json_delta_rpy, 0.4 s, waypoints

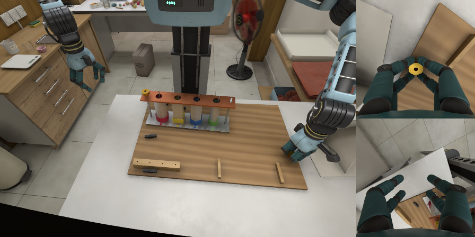R 336 -328 194, -1 0 -100, -91 41 1, 45, tips 19 -31 131, 19 31 131, -19 30 131, -19 -30 131. L 448 427 27, -1 0 -100, 51 -86 0, 3, tips 19 10 130, 19 -9 130, -19 -10 130, -19 11 130. Base. Camera 816 97 608, -63 -14 -76, -16 99 -4

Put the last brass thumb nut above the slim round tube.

{"right": {"position": {"x": -0.3, "y": 0.0, "z": 0.1}, "grip": 0.40, "thumb": {"thumb_x": 0.0, "thumb_y": -0.6, "thumb_z": 0.0}, "index": {"index_x": 0.0, "index_y": -0.3, "index_z": 0.0}, "middle": {"middle_x": 0.0, "middle_y": 0.9, "middle_z": 0.0}, "ring": {"ring_x": 0.0, "ring_y": -0.4, "ring_z": 0.0}}, "left": {"position": {"x": -0.6, "y": 0.2, "z": 13.2}, "grip": 0.00, "thumb": {"thumb_x": 0.0, "thumb_y": -1.0, "thumb_z": 0.0}, "index": {"index_x": 0.0, "index_y": 2.2, "index_z": -0.3}, "middle": {"middle_x": 0.0, "middle_y": 3.6, "middle_z": -1.3}, "ring": {"ring_x": 0.0, "ring_y": -3.8, "ring_z": -0.6}}, "base": {"forward": -0.1, "left": 0.1, "turn_left": 0.0}}
